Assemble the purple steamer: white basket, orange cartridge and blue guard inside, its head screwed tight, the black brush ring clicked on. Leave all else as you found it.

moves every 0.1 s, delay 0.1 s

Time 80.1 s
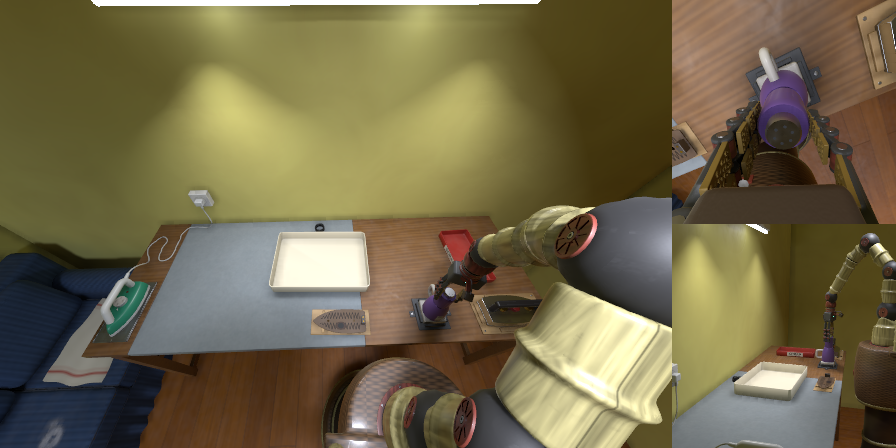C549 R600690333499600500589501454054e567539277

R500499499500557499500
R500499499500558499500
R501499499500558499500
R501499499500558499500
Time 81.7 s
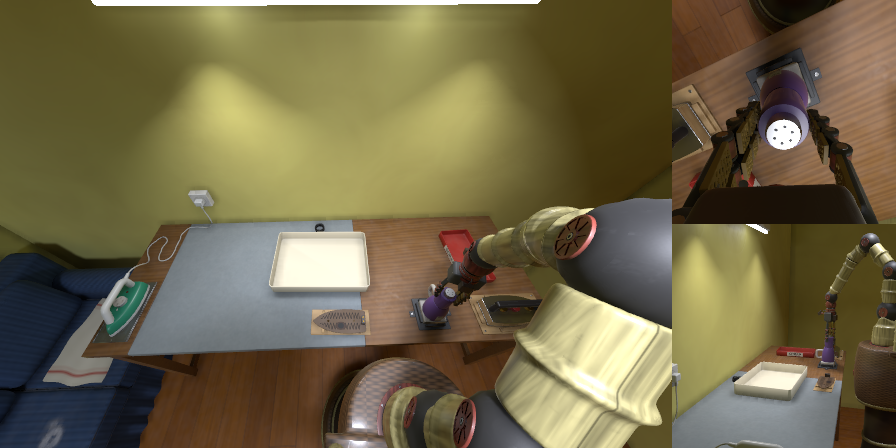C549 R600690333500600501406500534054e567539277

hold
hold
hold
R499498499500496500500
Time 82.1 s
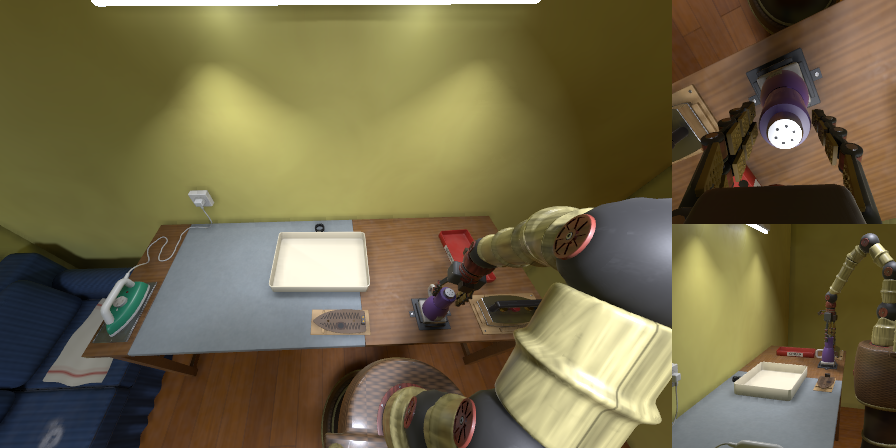C549 R600691333500600500406500534067e567539277

R499498499500477500500
R499499499500456500500
R500499499500445500500
R500499499500443500500
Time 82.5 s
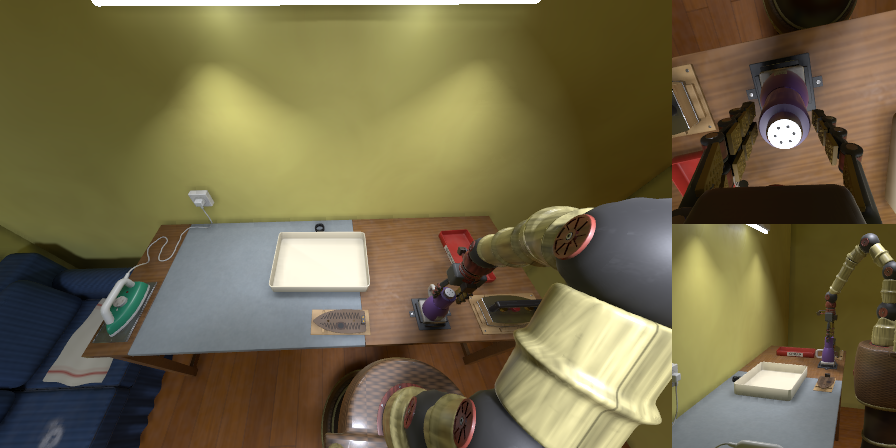C549 R600691333500600500400500503067e567539277

R500498499500442500500
R499498499500442500500
R499498499500443500500
R500499499500447500500
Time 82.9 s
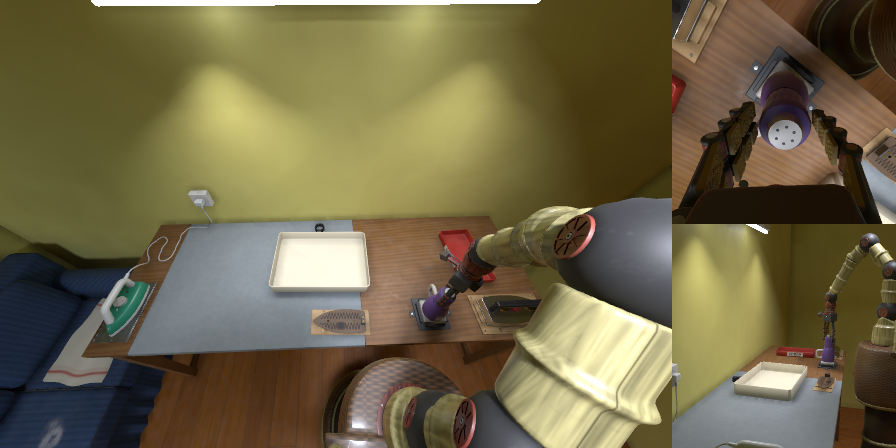C549 R600691333500600500431500428067e567539277

R500499499500465501500
hold
R500498499500498500500
R500498498500500499478
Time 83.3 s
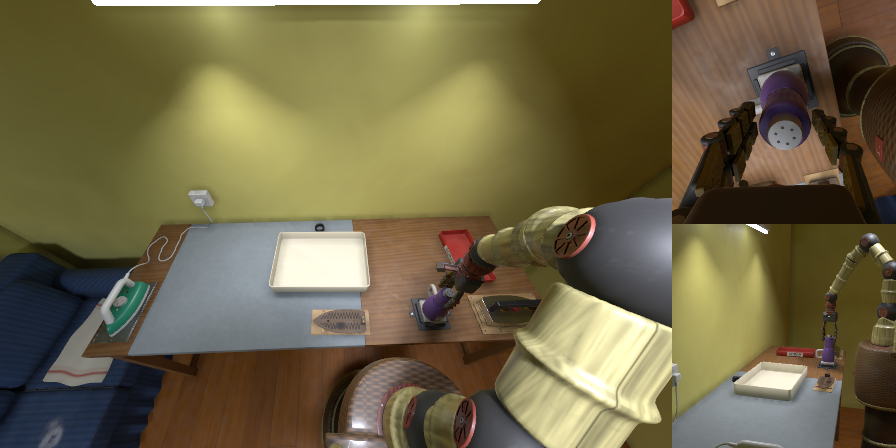C549 R600691333500600500476500403067e567539277

hold
R499499499500501500500
hold
hold
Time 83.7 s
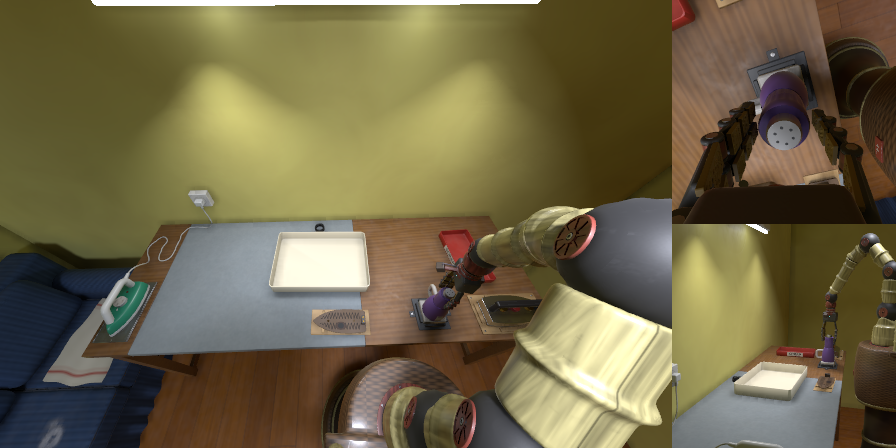C549 R600690333500600500475500403067e567539277

hold
hold
hold
hold
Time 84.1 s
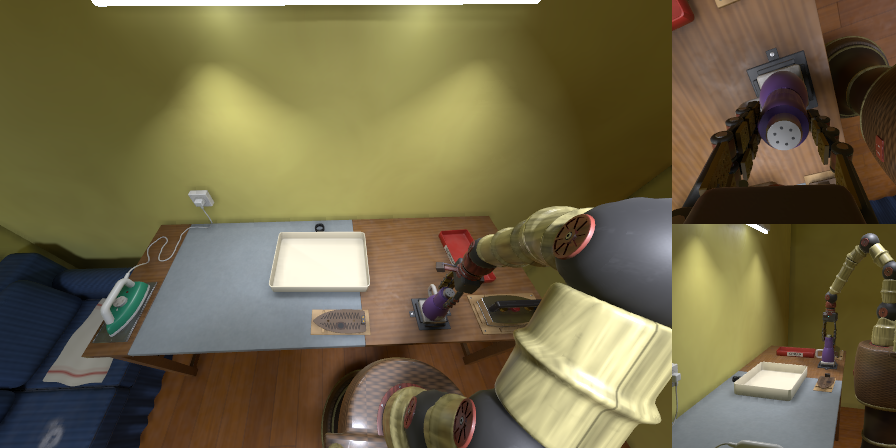C549 R600691333500600500475500403055e567539277

hold
hold
hold
R500498499500522500500
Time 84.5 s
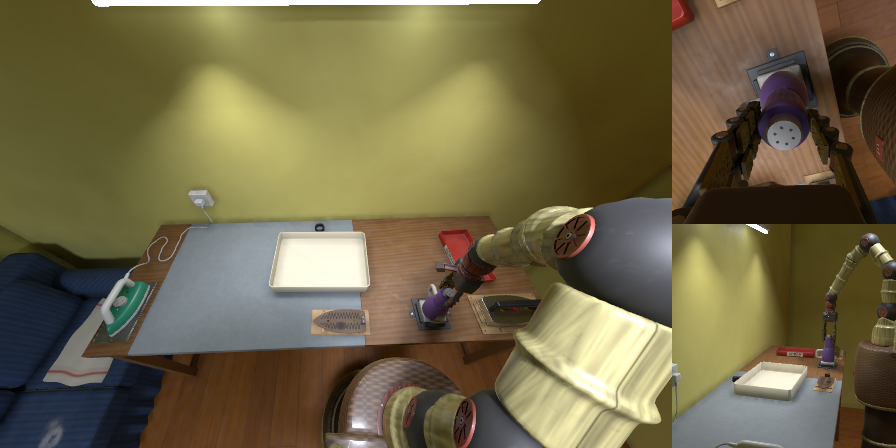C549 R600691333500600500475500403054e567539277

R500498499500545500500
R500499499500556500500
R500499498500557500500
R500499498500557500500
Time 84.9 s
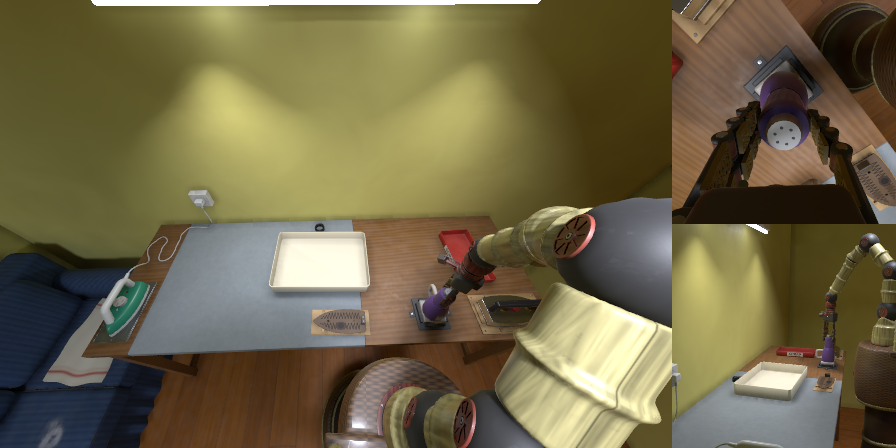C549 R600691333500600500431500428054e567539277

R499499498500556500500
R499499498500556499500
R499498498500553499500
R500498499500535500500
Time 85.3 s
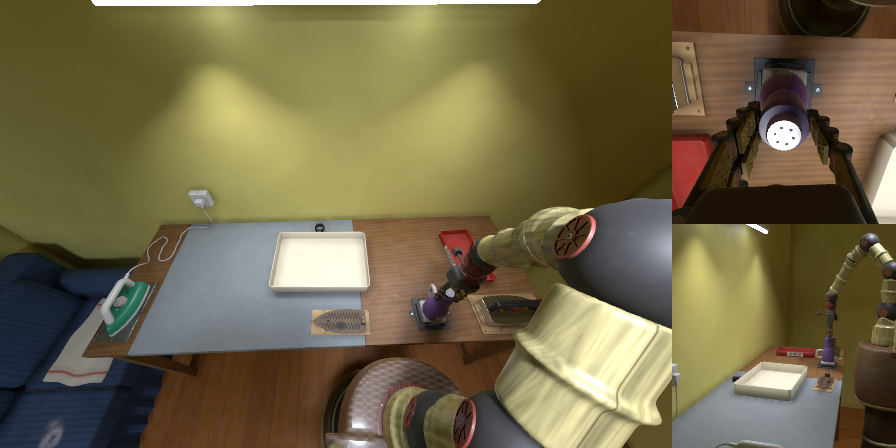C549 R600691333500600500400500501054e567539277

R500498499500516500500
hold
hold
R500499498500502500516
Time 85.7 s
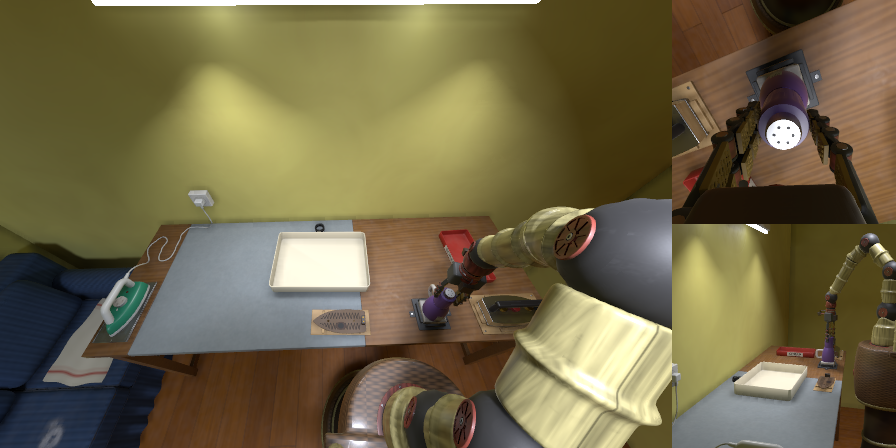C549 R600691333500600500404500530054e567539277

hold
hold
hold
hold
hold
